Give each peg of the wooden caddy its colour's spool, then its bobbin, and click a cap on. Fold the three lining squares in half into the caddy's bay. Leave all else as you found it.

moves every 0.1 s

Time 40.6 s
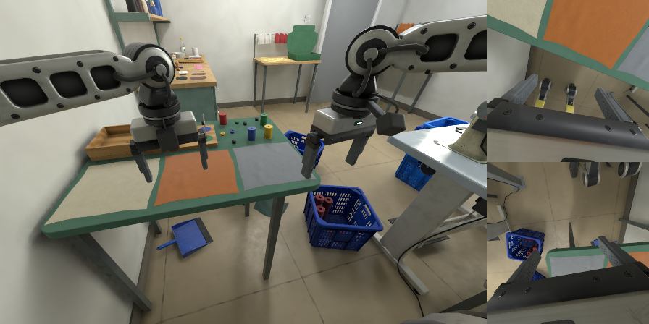C537 R546561328500600500407500463110e606499289 L463566330500600500593500537110e416516276 E478537

hold
E507510
E524536
E546568
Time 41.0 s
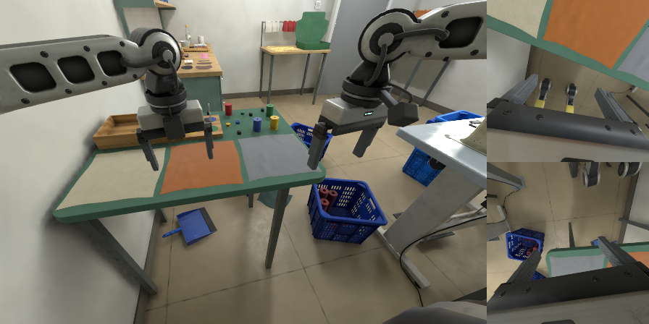C539 R549560327500600500406500466110e608498287 L466566332500600500594500534110e417515279 E480539

E564595
E570603
E561591
E540560
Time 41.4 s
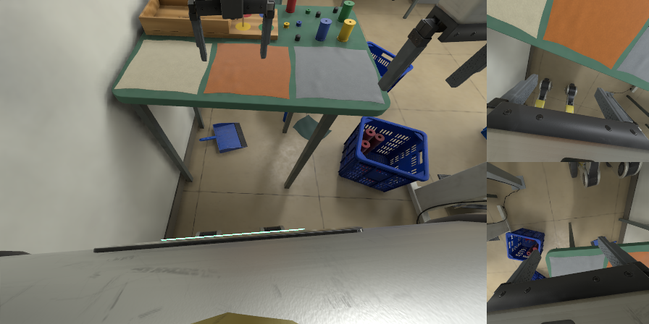C565 R576553315500600500400500495110e620490259 L498558344500600500600500505110e435507308 E497565

hold
hold
hold
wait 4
L500499499
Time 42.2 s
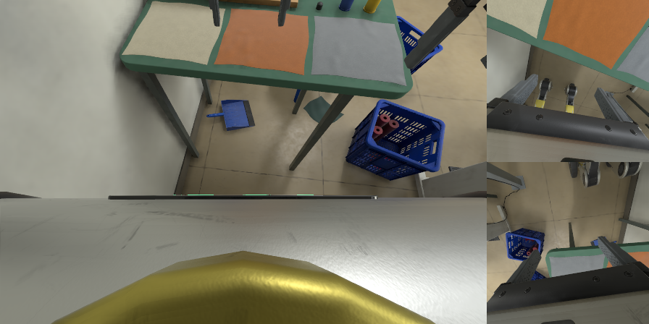C569 R579552313500600500400500499110e621489255 L502557346500600500600500501110e439506312 E500569

L501497497501502500500e499493498
L501494493501504500500e498485496
L500492489502506501500e498478494
L498491485502507501500e498471491
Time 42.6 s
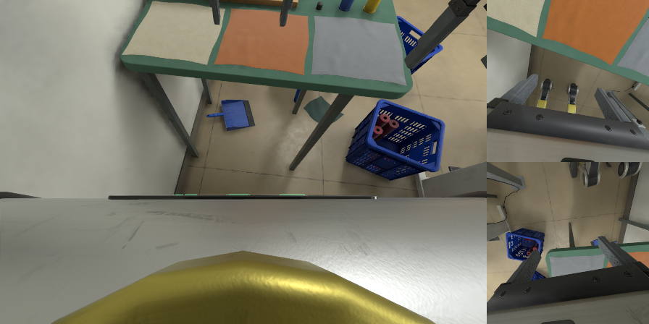C569 R579552313500600500400500499110e621489255 L503555343500600502600501495110e438500310 E500569

L495491482501507502500e496467487
L491491480500506502500e495463483
L487493478500504502500e495460478
L483494477499502501500e494459474
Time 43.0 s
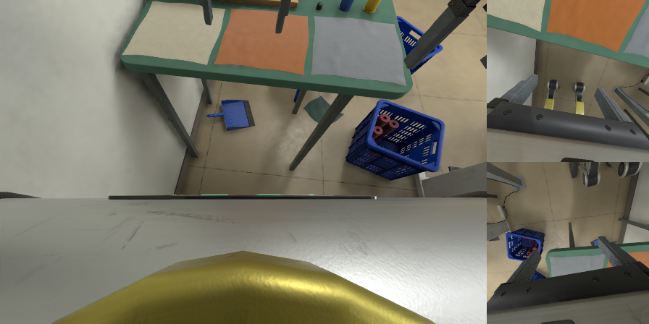C569 R579552313500600500400500499110e621489255 L499551334497600503599504487110e436484303 E500569

L479495478498499501500e494462472
L477495480498497500500e494465470
L477495481498495500500e494469469
L478495483499493499500e495473471
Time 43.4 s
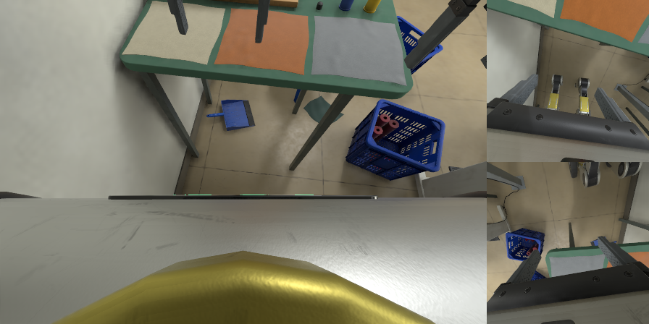C569 R579552313500600500400500499110e621490255 L491549326497600501599503489110e433469290 E500569

L481496486499493498500e495478474
L484497490499494498500e496484478
L489497493499495498500e498489484
L494498496500497499500e499494490
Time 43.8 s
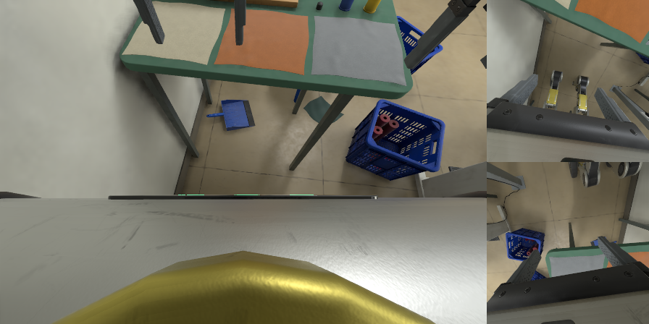C569 R579552313500600500400500499110e621489255 L483548320500600500600500500110e431462281 E500569

hold
L499500499
hold
hold
hold
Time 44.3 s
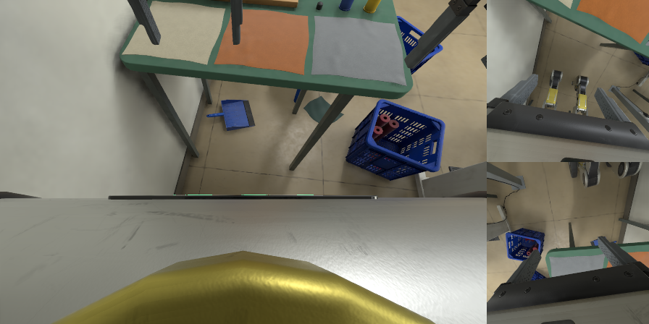C569 R579552313500600500400500499110e621489255 L482547320500600500600500500110e431461279 E500569

hold
R502500500500502500500
R504499500500505500500
R506498500501508500500
R508498500501510500500e502501493
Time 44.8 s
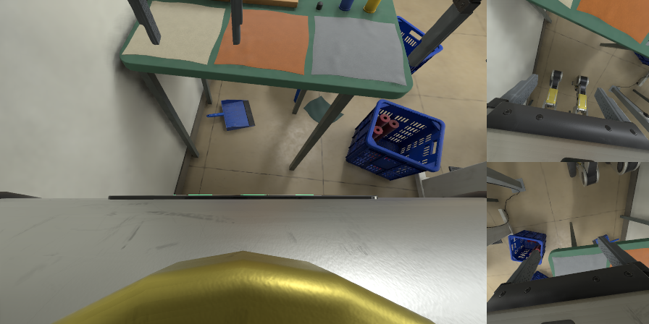C569 R581551313500600500400500506110e622490253 L482547320500600500600500500110e431461279 E500569

R510498500501513501500e502501491
R512498500501516501500e503502490
R514498499501518501500e504504489
R515498499501520501500e504504488
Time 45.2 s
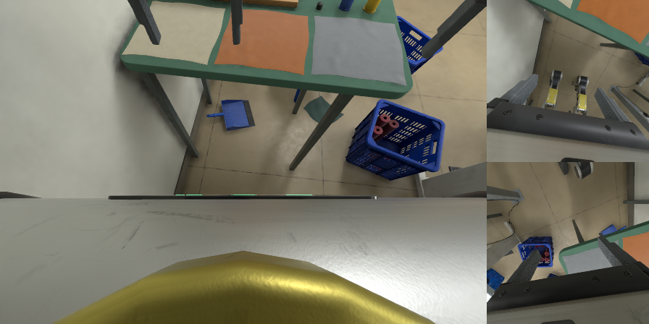C569 R586550313499600502404498529110e623491249 L482547320500600500600500500110e431461279 E500569

R516498498501522502500e504506487
R516499498501524502500
R516500498501526503500
R517500497501528504500
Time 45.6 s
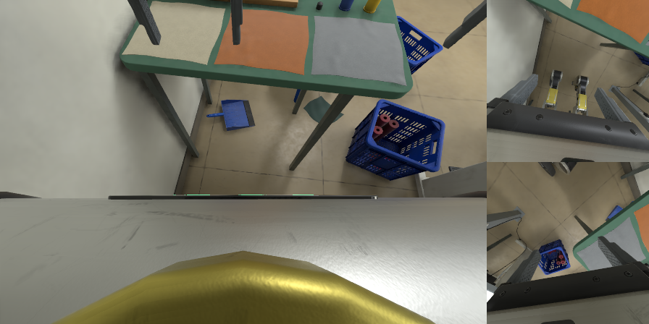C569 R593550312496600505421494561110e625495244 L482547320500600500600500500110e431461280 E500569

R516501497500529504500
R515503497499530505500
R514504497499531505500e504513490
R513505498498531506500e505517491
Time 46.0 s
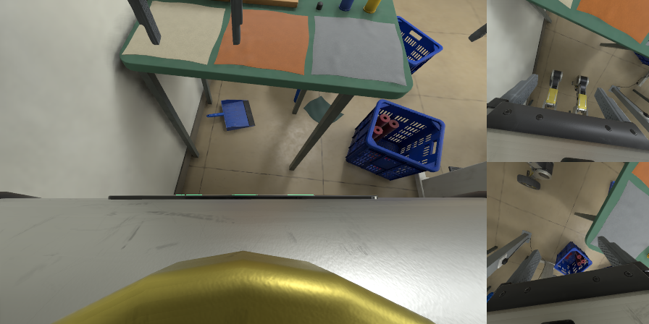C569 R599551311491599507456490589110e627501239 L482547320500600500600500500110e431461279 E500569

R511507499497531507500e505518494
R508508500497531507500e504518496
R506508500496531507500e504519497
R505509501495531507500e504521499
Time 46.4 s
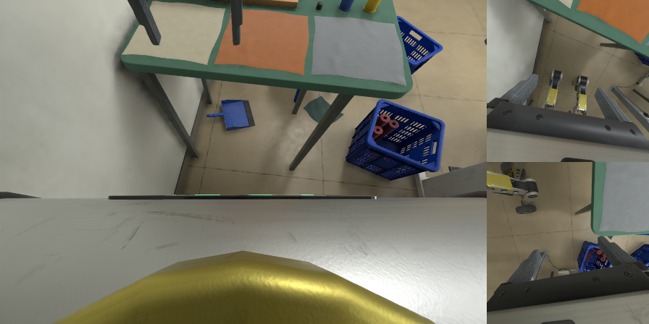C569 R603554310484598508502492600110e629509237 L482547320500600500600500500110e431461280 E500569

R503509504495531507500e503519503
R500509505494530506500e502516507
R498508506493529506500e503517508
R497508507492529506500e502515510
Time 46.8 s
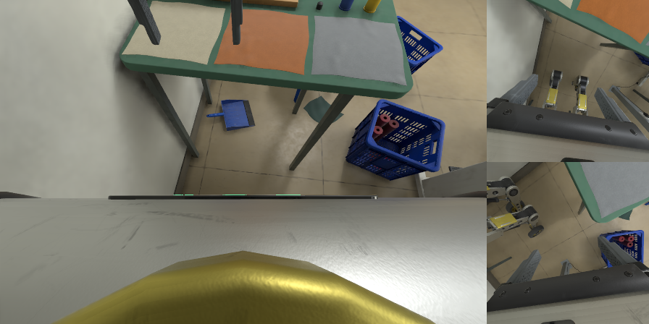C569 R604557312479597508541502591110e630516239 L482547320500600500600500500110e431461279 E500569

R496507508492528505500e502511512
R495506509492527503500e501509513
R495504510492526502500
R495503510491526501500
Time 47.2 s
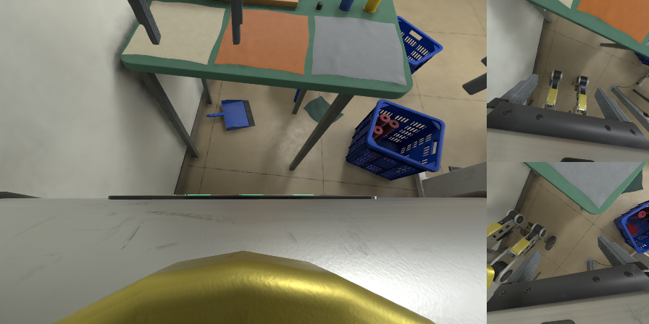C569 R602560316475597505577516562110e630521244 L482547320500600500600500500110e431461279 E500569

R495501510492525501500e499504515
R496499510493524500500e499499514 Le501498501
R497498509493524498500e498497514 L500501500
R498496510492525497500e498496516 Le501500501
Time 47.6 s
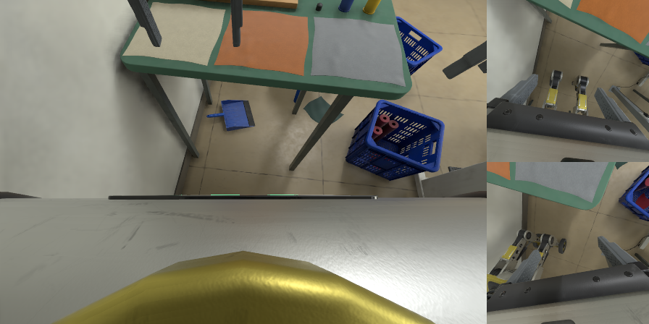C569 R600561320477597503594521528110e630523250 L482548320500600500600500500110e431461280 E500569

R499496510493524496500e498493514 Le500501500
R501495508495522496500e497494512
R501493507496521495500e498492510 Le499502499
R502493507496520495500e497491510
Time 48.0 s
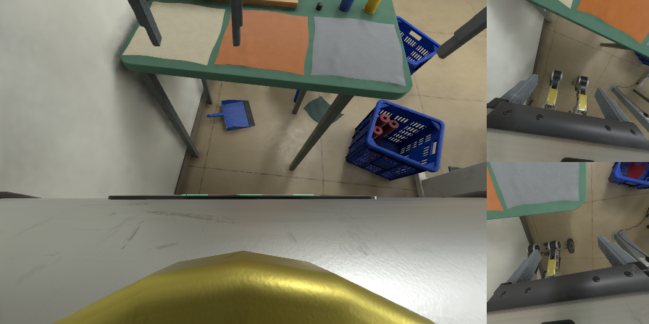C569 R600559324484599501599516494110e629519256 L482548320500600500600500500110e431461280 E500569

R503492507497519495500e497490509
R504493505497517495500e497490508
R505493504498516495500e498490504
R505492504499515496500e498491504
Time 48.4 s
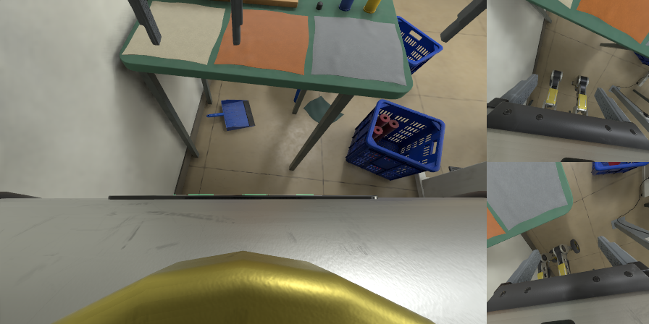C569 R602555327492600500594508467110e627514259 L482548320500600500600500500110e431461280 E500569

R505492503499514496500e498492504
R505494502499512496500e498493503
R504494502500511496500e498493503
R504495502500509497500e499495501
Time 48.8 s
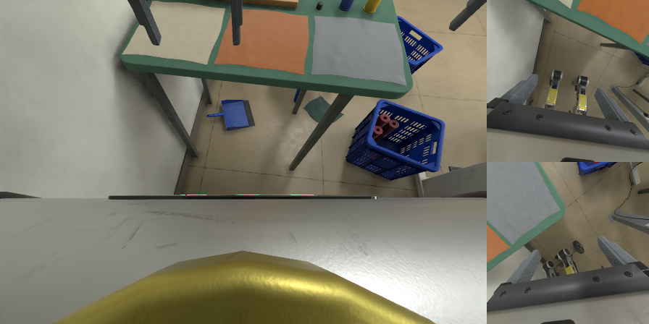C569 R604552328498600500586502450110e627511260 L482548320500600500600500500110e431461280 E500569

R503496501500506498500e499495501
R502497501500504499500
R501498500500503499500
hold
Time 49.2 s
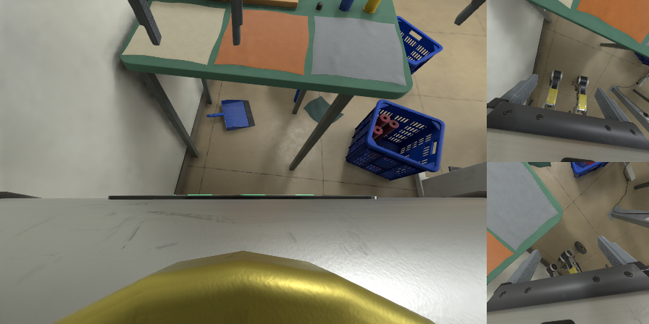C569 R605551328500600500582500443110e626510261 L482548320500600500600500500110e431461280 E500569

R500500500
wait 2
B502500497
B507500485
B515500468
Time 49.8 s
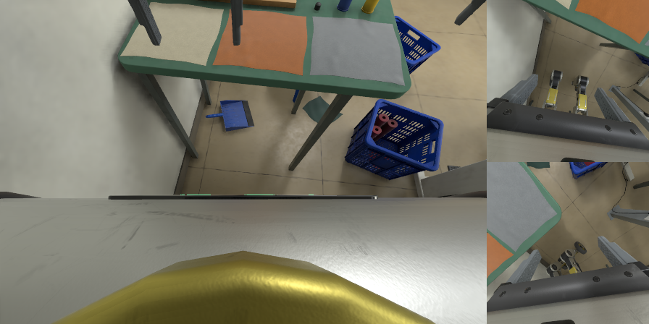C569 R605551328500600500582500443110e627510261 L482548320500600500600500500110e431461280 E500569

R501501500 L501500501 B523499451
L502500501 B529498441
B532498436
R501500500 B531498437
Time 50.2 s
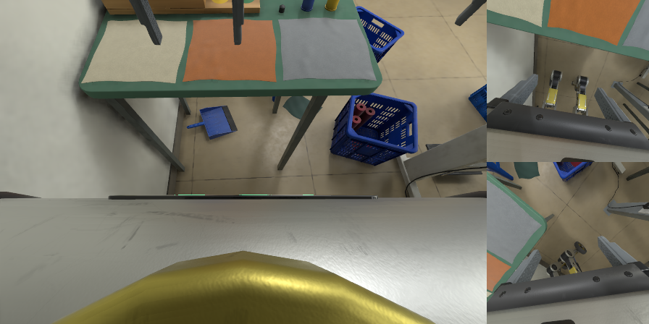C569 R605551328500600500582500443110e626510260 L483547320500600500600500500110e431461280 E500569

B527499443
B521499455
B513500472
R499500500 L499500499 B506500490
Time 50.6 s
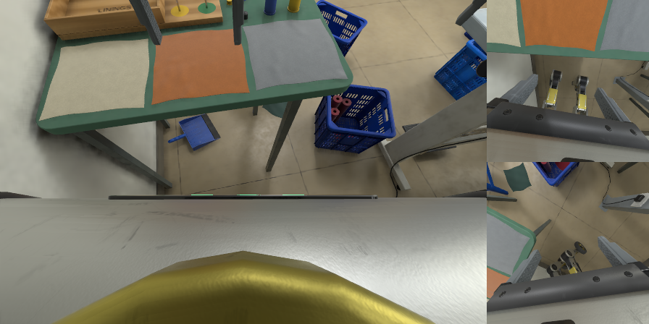C569 R605551328500600500582500443110e626510260 L482548320500600500600500500110e431461279 E500569

R498499500 L498500499 B509500506
B521500520
B536501531
R499502503 B549502540
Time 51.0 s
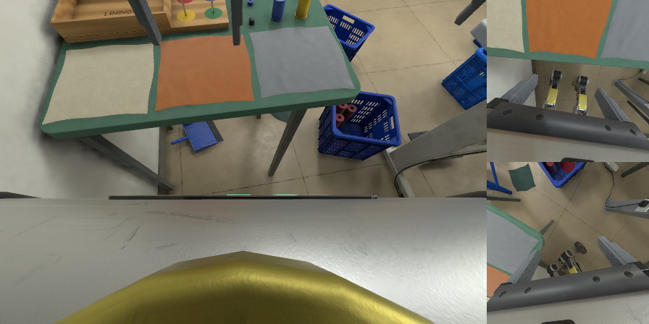C569 R605551328500600500582500443110e626510261 L482547320500600500600500500110e431461280 E500569

R499501502 B557502547
L499500501 B560502550
B559503549
B554503545
